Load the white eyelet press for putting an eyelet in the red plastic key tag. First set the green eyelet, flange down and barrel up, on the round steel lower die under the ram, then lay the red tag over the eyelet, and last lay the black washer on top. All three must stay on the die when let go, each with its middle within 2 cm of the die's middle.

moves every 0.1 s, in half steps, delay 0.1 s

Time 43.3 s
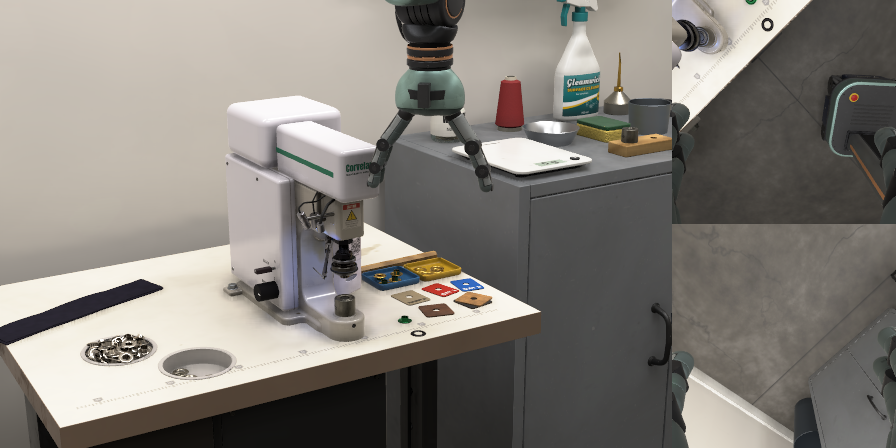C517 R716595608500600500404500528126t500425646i512574647m488574647e695552533 L526597609500600500596500472126t500575645i512426647m488426647e494501547

R501498497 L501496497
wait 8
L501498495t500499500i500501500m500501500
L505500497501504502500t500491500i500509500m500509500
L514504501499512503500t500488500i500512500m500512500
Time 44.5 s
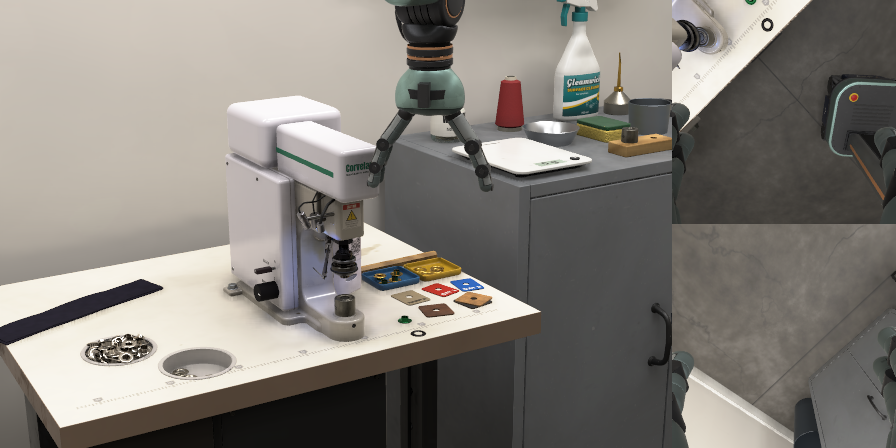C517 R716595608500600500404500528126t500425646i512574647m488574647e695552533 L526597609500600499596500472126t500574646i512427647m488427647e494503546

L522504499499524505500t500489500i500511500m500511500
L524506498496536509500t500492500i500511500m500511500
L519506510495548512500t500494500i500511500m500511500
L513508527496556514500t500494500i500511500m500511500
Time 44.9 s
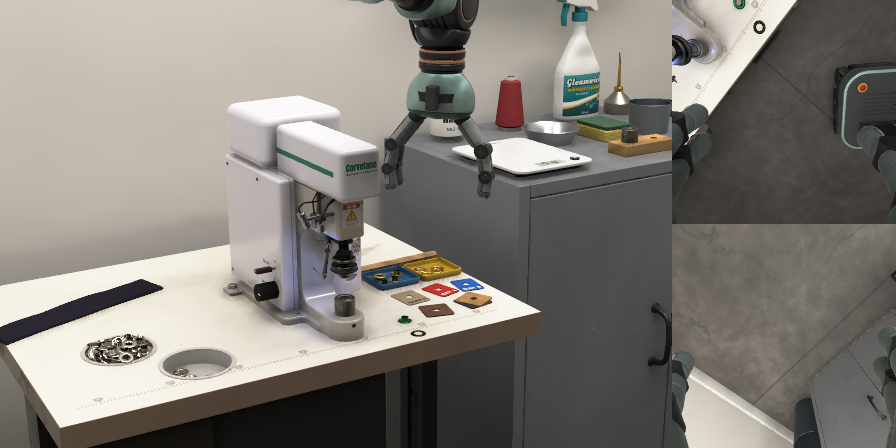C517 R716595608500600500404500528126t500425646i512574647m488574647e695552533 L530599610495600498588503453101t500560646i512442647m488442647e501523542

L502510540497560515500t500494500i500511500m500511500
L495512551497562515500t500493500i500511496m500511496
L489514557497560518500t500492500i500511492m500511492
L485514559498560517500t500492499i500513485m500513485
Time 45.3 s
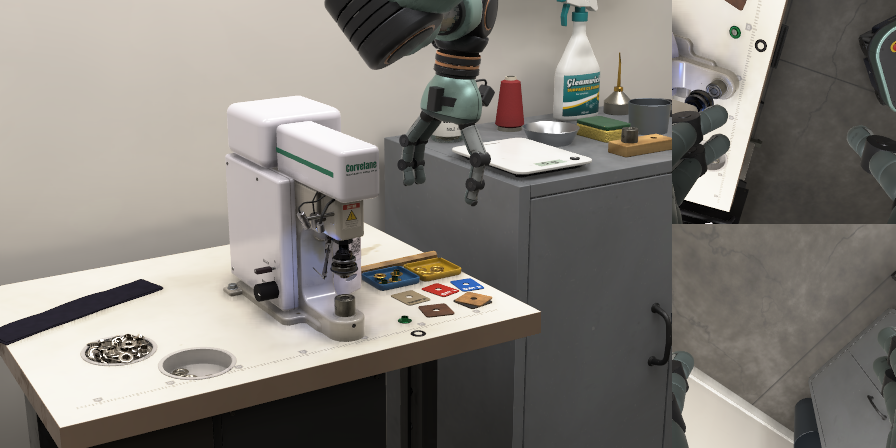C517 R716595608500600500404500528126t500425646i512574647m488574647e695552533 L530601618486599499564509424082t500554646i512455646m488455646e512536544

L484512557498560517500t500491496i500512487m500512487
L482512557499562519500t500491493i500511492m500511492
L483514556499562519500t500491490i500510497m500510497
L485514550498560517500t500488487i500512499m500512499
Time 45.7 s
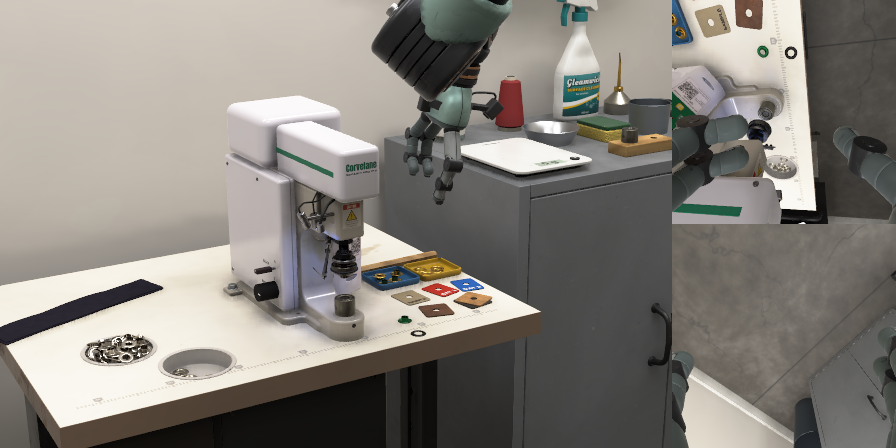C517 R716595608500600500404500528126t500425646i512574647m488574647e695552533 L527604631475597506525512404055t500542642i512471631m488471631e523544550

L488512544500554516500t500490490i500512500m500512500
L490510535499546514500t500492494i500505500m500505500
L493508527500536512500t500494498i500504500m500504500
L495506519500528507500t500495500
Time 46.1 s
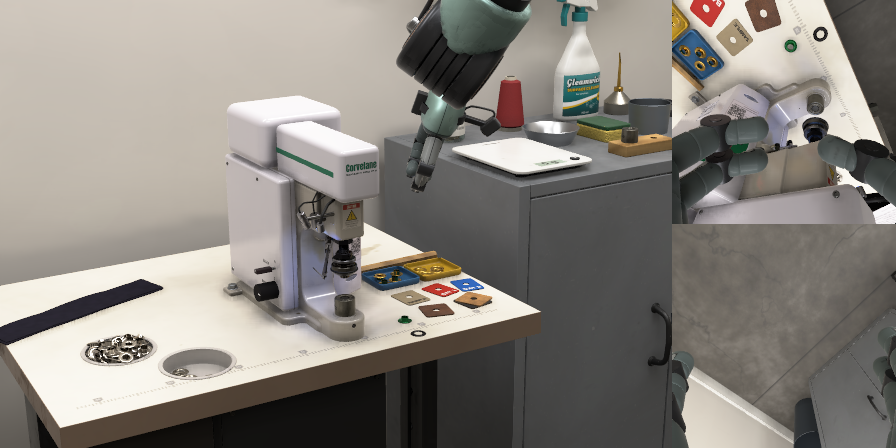C517 R716595608500600500404500528126t500425646i512574647m488574647e695552533 L523608642468593516482511402029t500529629i512483631m488483631e530547554

L498504513500520504500t500493501
L500502509500512504500t500493500
Lt500494500
L503498501t500495500
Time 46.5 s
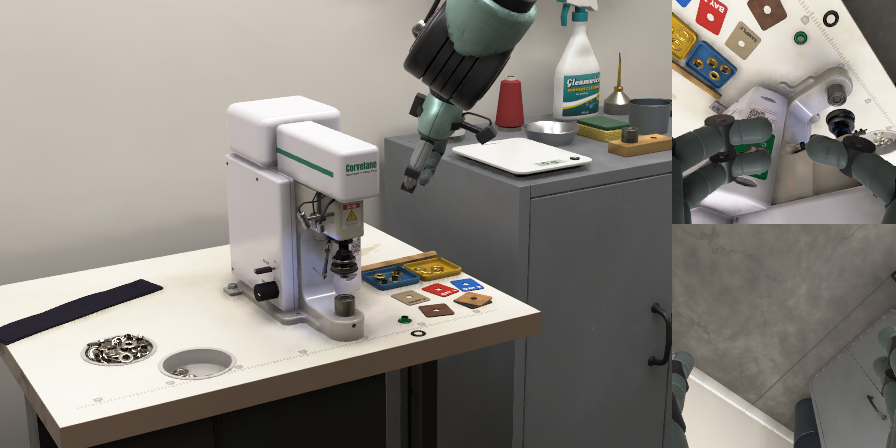C517 R716595608500600500404500528126t500425646i512574647m488574647e695552533 L523609645467592520470510405020t500522630i512485630m488485630e531548555

Lt500499499i500502499m500502499
Lt500495497i500505498m500505498
Lt500499500i500501500m500501500
Lt500495499i500503499m500503499
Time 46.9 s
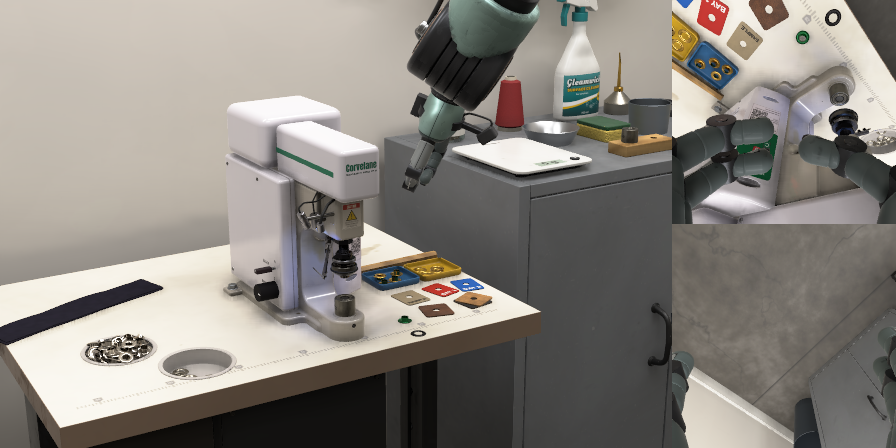C517 R716595608500600500404500528126t500425646i512574647m488574647e695552533 L523609646467592520469510405012t500516628i512487629m488487629e531548555

L500496496t500500501i500497501m500497501
L499494494t500501501
hold
Lt500501501i500499501m500499501
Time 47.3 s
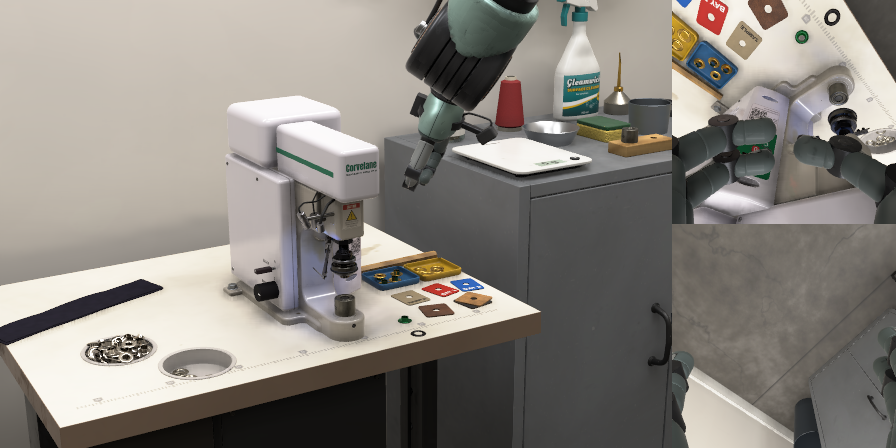C517 R716595608500600500404500528126t500425646i512574647m488574647e695552533 L523609645467592520469510405013t500516629i512486630m488486630e531548554

hold
hold
R501502497 L503500498
R501508497e501508502 L503508498e504510502
R501520497e501522502 L501518497e501522502
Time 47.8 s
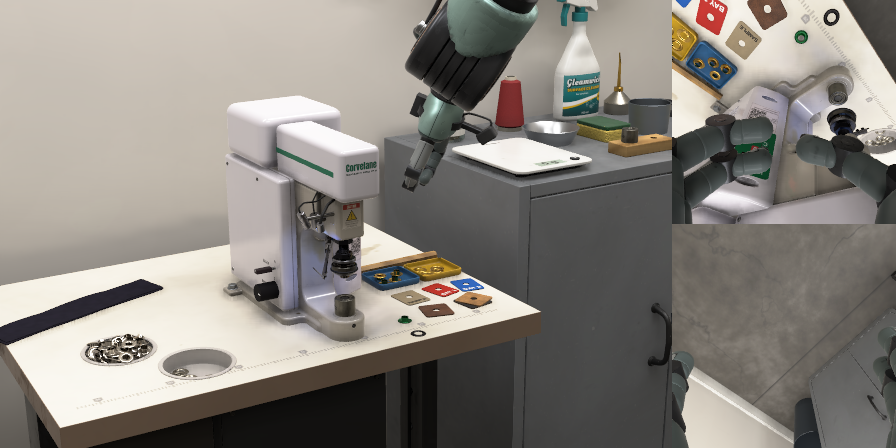C517 R716595608500600500404500528126t500425646i512574647m488574647e695552533 L523609645467592520469510405015t500516630i512485631m488485631e531548555

R501532497e502534503 L501530497e499536503
R501542497e501542502 L499540498e501542502
R501552497e501544502 L501550497e505546501
R501552497e500544500 L501550497e505546501
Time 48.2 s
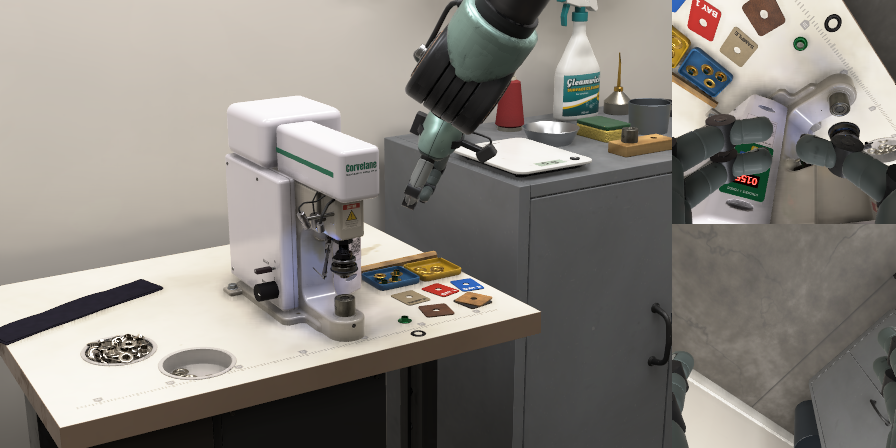C517 R716605608500600500404500528126t500425646i512574647m488574647e695561533 L523619645467592520469510405015t500516630i512485631m488485631e531557555

R501546497e501542502 L501546497e505544501
R501540497e501542502 L501540497e502544503
R501540497e501542502 L501538497e502544503
R502540499e502542503 L501538497e502542503
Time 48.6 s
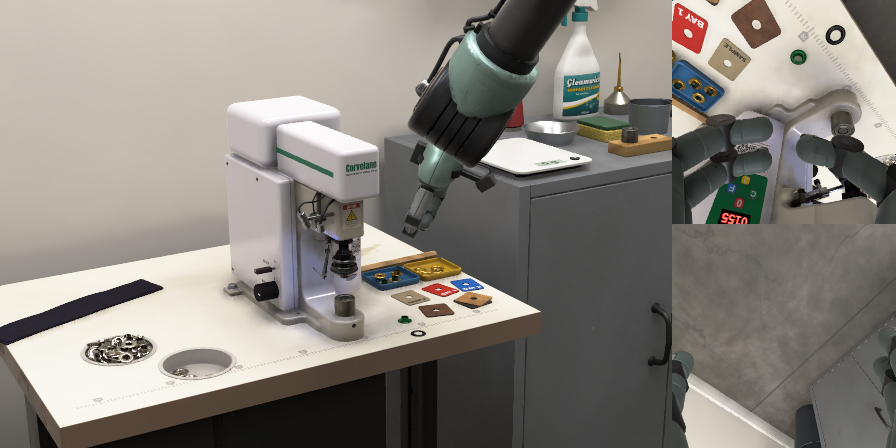C517 R716613608500600500404500528126t500425646i512574647m488574647e695568533 L523627645467592520469510405015t500516630i512485631m488485631e532564555

R502542499e501540502 L501540497e502542503
R501542497e501540502 L502542499e504542502
R501538497e501540502 L502538499e502542503
R501540497e501542502 L501538497e501542502
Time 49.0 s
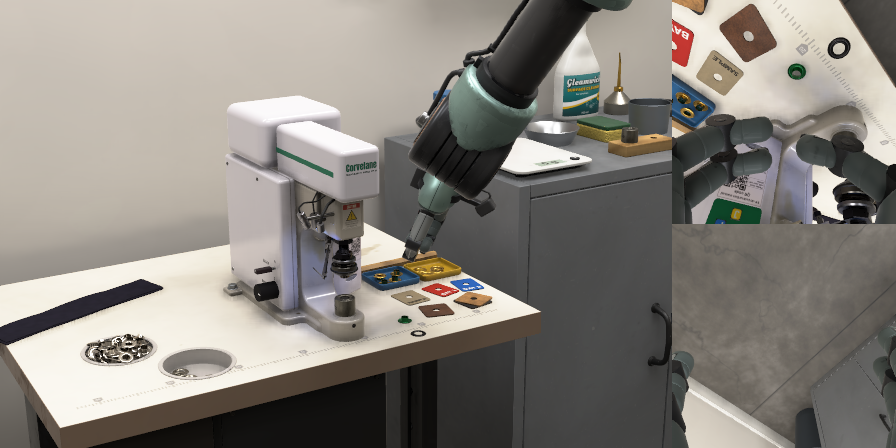C517 R716623608500600500404500528126t500425646i512574647m488574647e695579533 L523638645467592520469510405015t500516630i512485631m488485631e532575555

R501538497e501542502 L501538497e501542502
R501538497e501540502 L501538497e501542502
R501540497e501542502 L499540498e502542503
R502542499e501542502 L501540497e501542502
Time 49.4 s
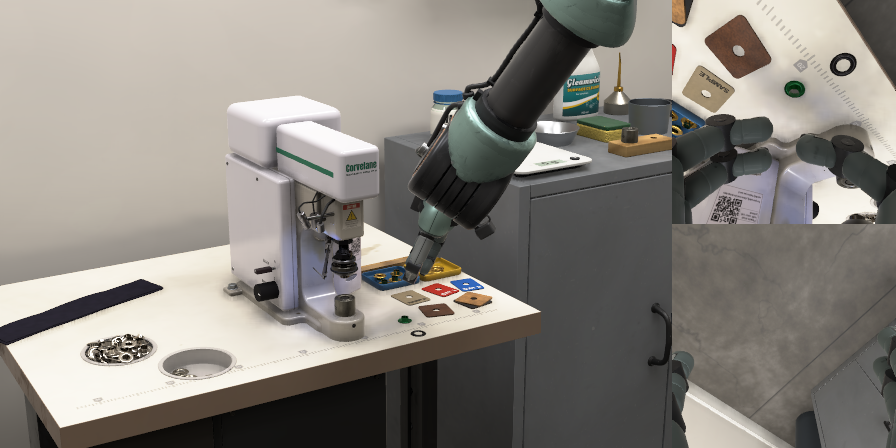C517 R716632608500600500404500528126t500425646i512574647m488574647e695588533 L523646645467592520469510405015t500516630i512485631m488485631e532584555

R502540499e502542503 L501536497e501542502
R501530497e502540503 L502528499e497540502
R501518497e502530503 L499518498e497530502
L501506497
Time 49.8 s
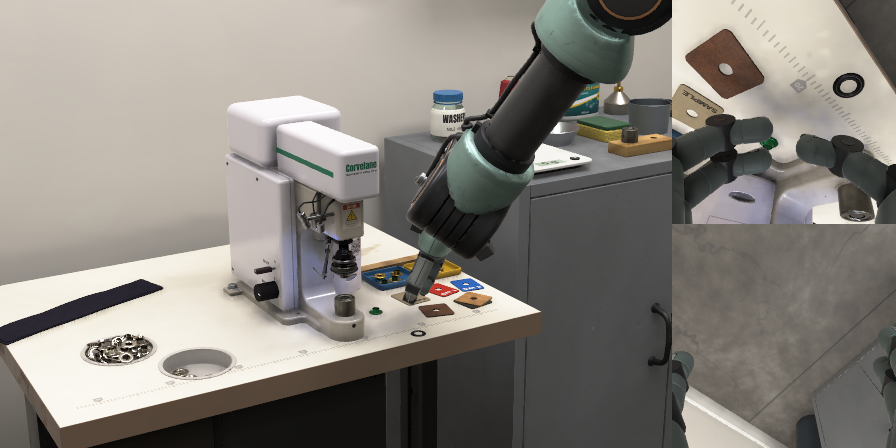C517 R716639608500600500404500528126t500425646i512574647m488574647e695595533 L523653645467592520469510405015t500516630i512485631m488485631e531590555

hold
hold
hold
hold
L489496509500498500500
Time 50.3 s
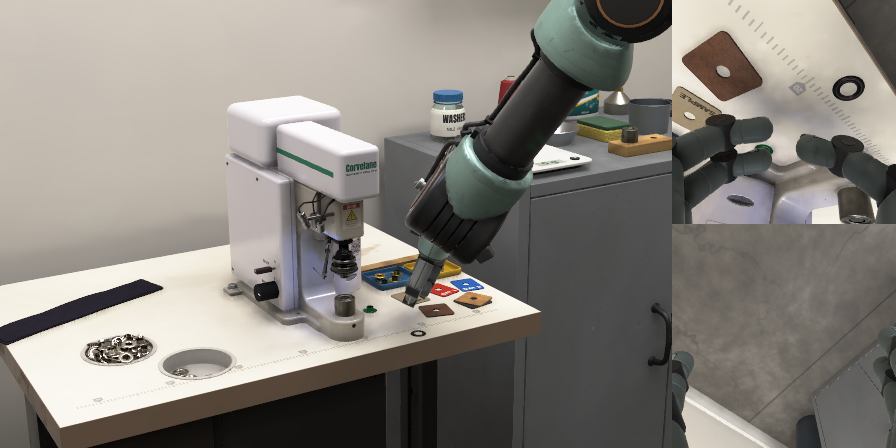C517 R717639608500600500404500528126t500425646i512574647m488574647e695597533 L523653645467592520469510405015t500516630i512485631m488485631e531592555

L475492521500494500500
L461486536500486500500
L456484544500482500500
L458488540500482500500
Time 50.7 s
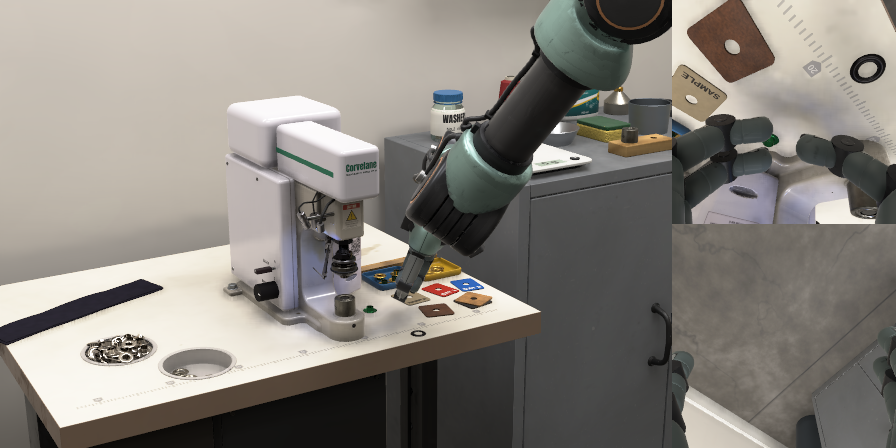C517 R716639608500600500404500528126t500425646i512574647m488574647e695597533 L518652649466592518474510404015t500516630i512485631m488485631e531590560

L466496529500484500500
L477502516500490500500
L487506505
L495504499
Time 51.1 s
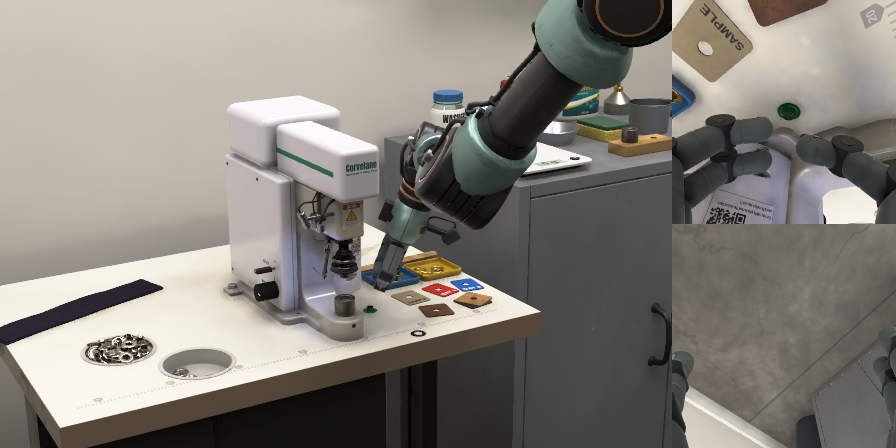C517 R716639608500600500404500528126t500425646i512574647m488574647e695597533 L510652656465593514485509402015t500516630i512485631m488485631e534586569

hold
L501498497
hold
L501498497500498500500
L495502499
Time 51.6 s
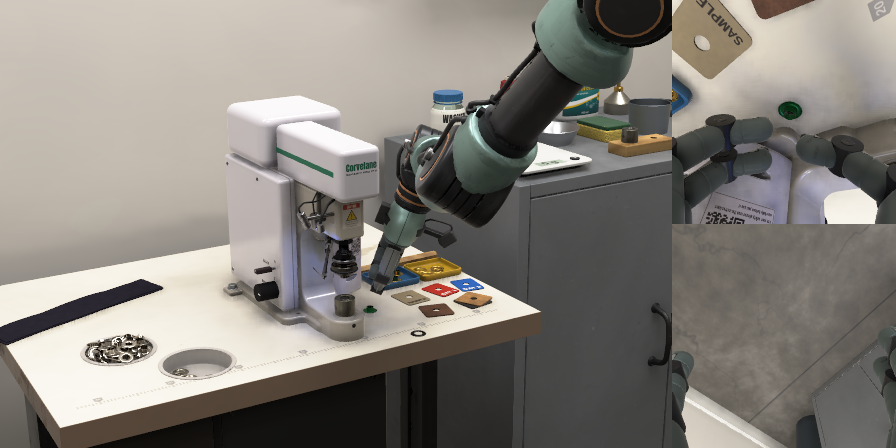C517 R716639608500600500404500528126t500425646i512574647m488574647e695597533 L509652656464592514485509402015t500516630i512485631m488485631e535586569

L486508499
L479516500
L479524500
L487526498
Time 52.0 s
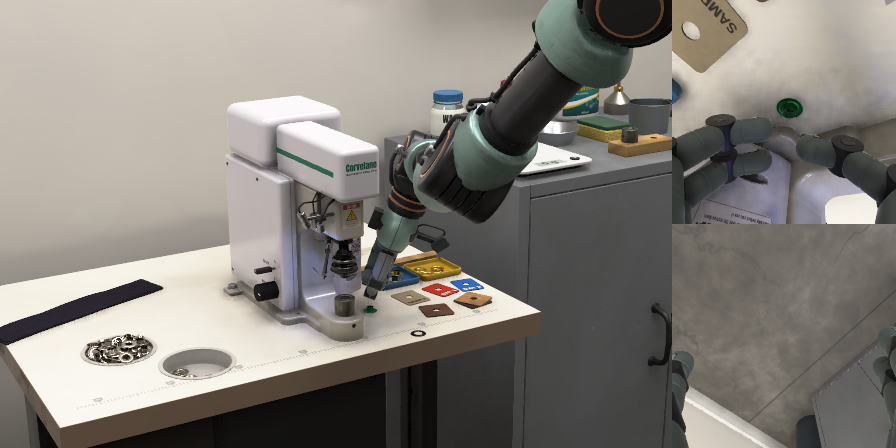C517 R716639608500600500404500528126t500425646i512574647m488574647e695597533 L506655657464592514486509401015t500516630i512485631m488485631e535585571

L496520498
L499514498
L501510497
L501506497
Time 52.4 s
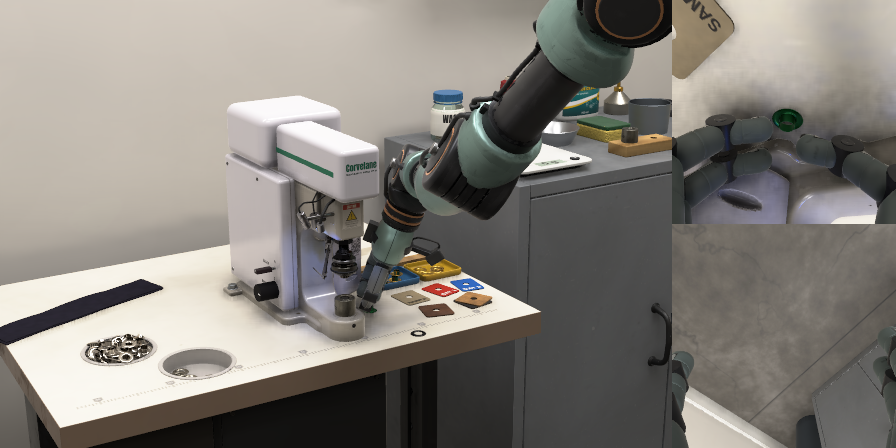C517 R716639608500600500404500528126t500425646i512574647m488574647e695597533 L505660657464592514486509401015t500516630i512485631m488485631e536585573

L501502497
L502500499
L501500497
hold
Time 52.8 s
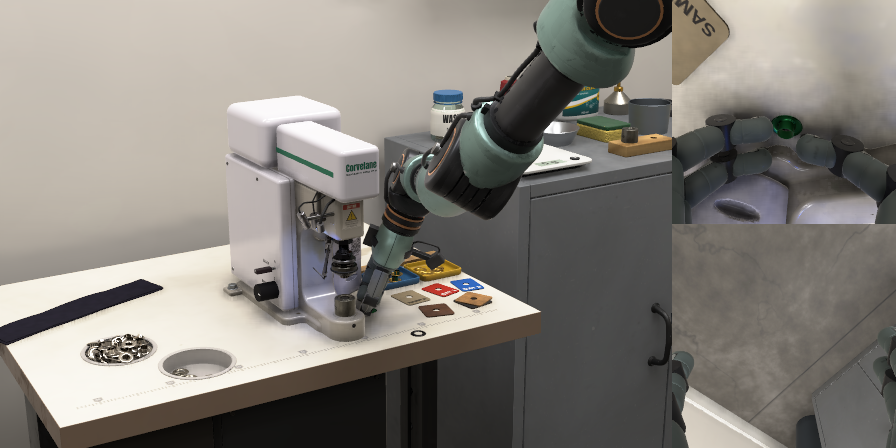C517 R716639608500600500404500528126t500425646i512574647m488574647e695597533 L505661657464592514486509401015t500516630i512485631m488485631e537585573

hold
L501496497
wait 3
Lt500494500i500505500m500505500
hold
Li500505500m500505500
Lt500496500i500505500m500505500
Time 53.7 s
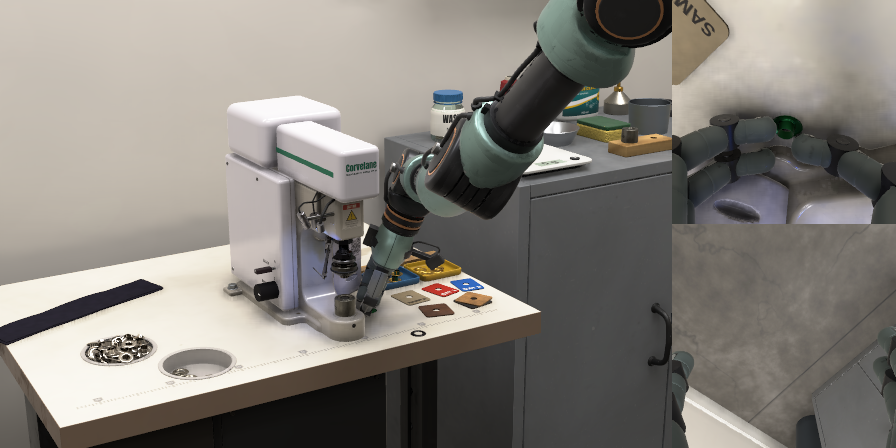C517 R716639608500600500404500528126t500425646i512574647m488574647e695597533 L505661657464592514486509401006t500512630i512489631m488489631e537585573

Lt500501500i500501500m500505500
Lm500505499
Lt500499498i500503498m500501499
Lt500497498i500503498m500500499
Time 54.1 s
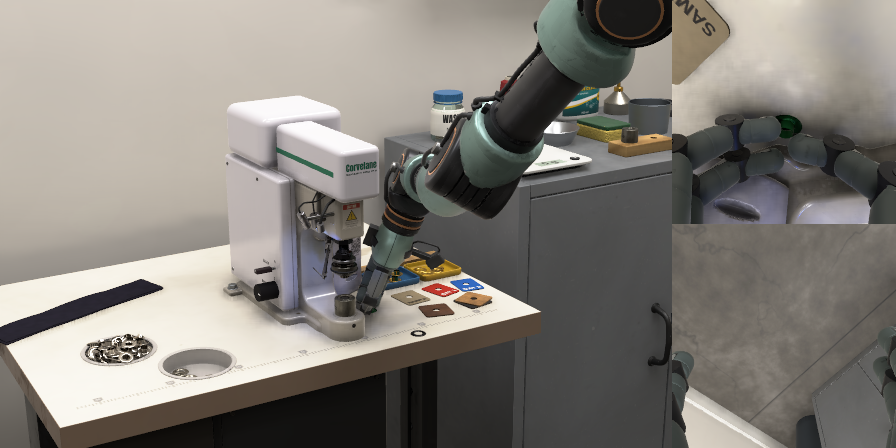C517 R716639608500600500404500528126t500425646i512574647m488574647e695597533 L505661657464592514486509401003t500512630i512490631m488494631e537585573

hold
Li500504498
hold
Lt500497498
hold
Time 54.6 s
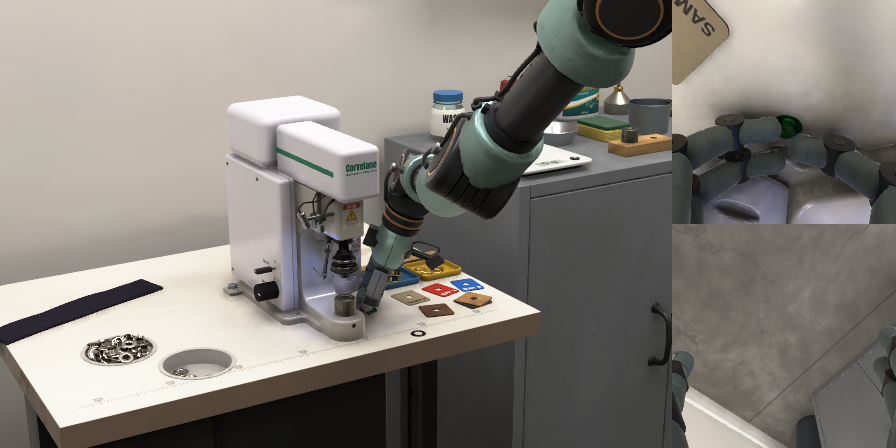C517 R716639608500600500404500528126t500425646i512574647m488574647e695597533 L505661657464592514486509401003t500512630i512490631m488494630e537585573

Lm500501499
Lt500496498
Lm500502500
Lm500496502
Lm500496502
Lm500496502
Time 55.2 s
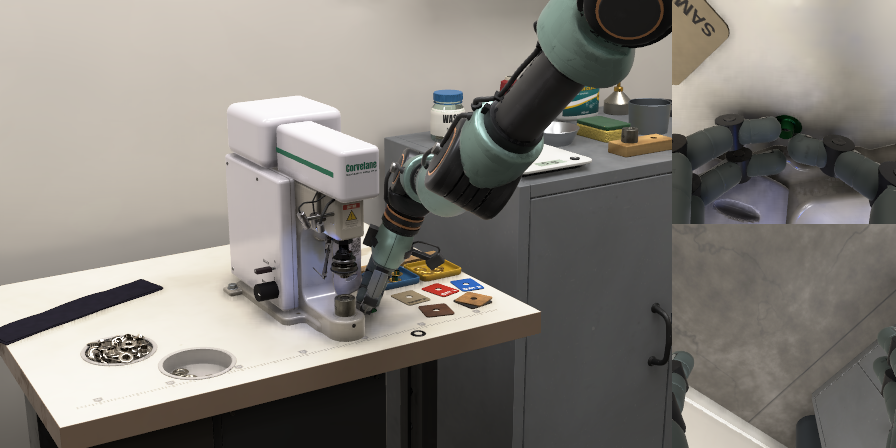C517 R716639608500600500404500528126t500425646i512574647m488574647e695597533 L505661657464592514486509401003t500511630i512490631m488493630e537585573

Lm500496502
Lm500496502
Lm500496502
Lm500496502
hold
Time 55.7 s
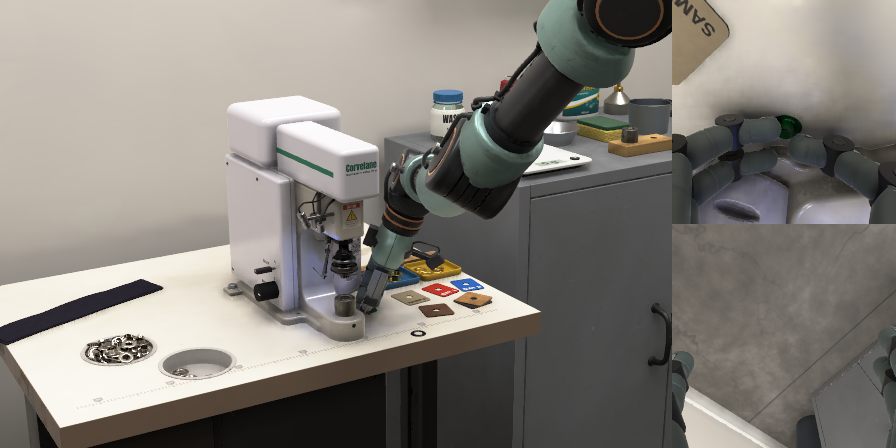C517 R716639608500600500404500528126t500425646i512574647m488574647e695597533 L505661657464592514486509401006t500511630i512490631m488487633e537585573

hold
L501496497
L501492497
L501490497
L501486497
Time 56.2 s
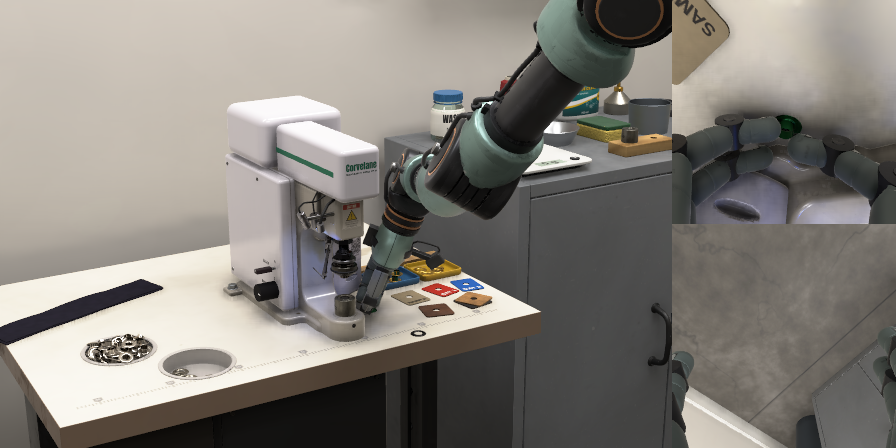C517 R716639608500600500404500528126t500425646i512574647m488574647e695597533 L505661657464592514486509401007t500511630i512490631m488485634e537585573

L501482497
L502476496501500502500
L505466488502504503500
L509458479504510507500
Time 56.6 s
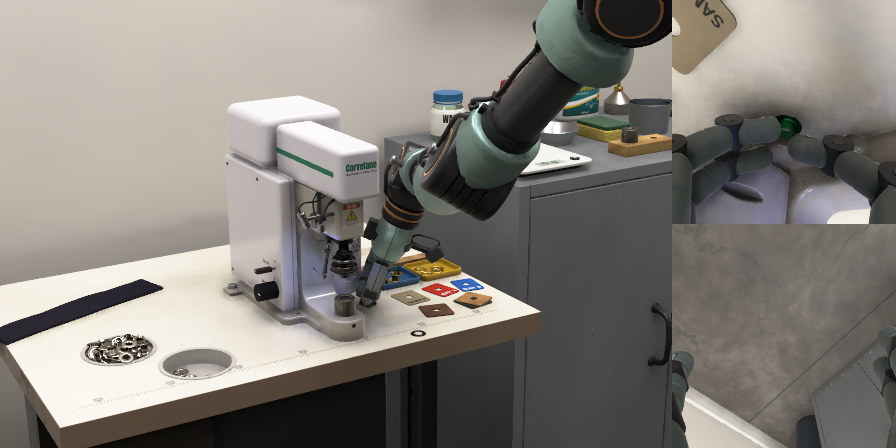C517 R716639608500600500404500528126t500425646i512574647m488574647e695597533 L505657657464592514486509401007t500511630i512490631m488485634e534586570

L513462458504516511500
L517470442504520516500
L517474428504524519500
L513472426505528520500
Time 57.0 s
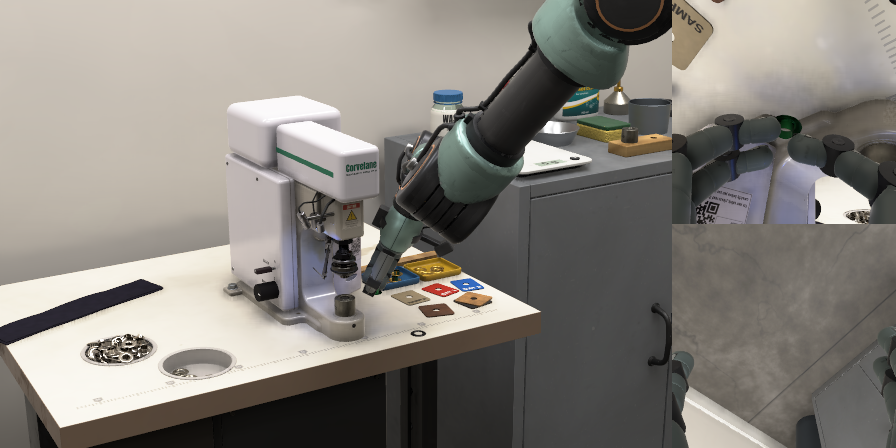C517 R716639608500600500404500528126t500425646i512574647m488574647e695597533 L508650648458588522472511404007t500511630i512490631m488485634e524588553

L506464425505530520500
L502456427505530518500
L500454436503526514500
L497458446502524512500
